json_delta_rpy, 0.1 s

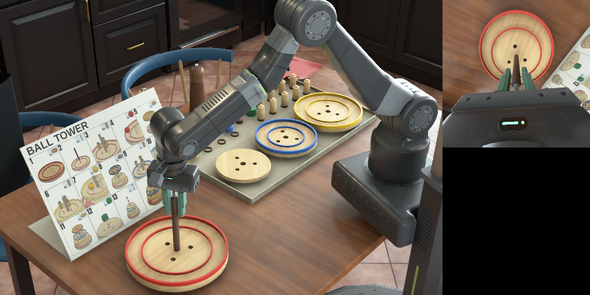R 122 602 149, -1 0 -100, 66 75 0, 23. Base. Camera -1066 1063 1152, 75 -37 -55, -44 -90 -1

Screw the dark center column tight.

{"arm": {"position": {"x": -0.3, "y": -0.1, "z": -0.3}, "rotation": {"roll": 0.2, "pitch": 0.0, "yaw": 11.7}}}
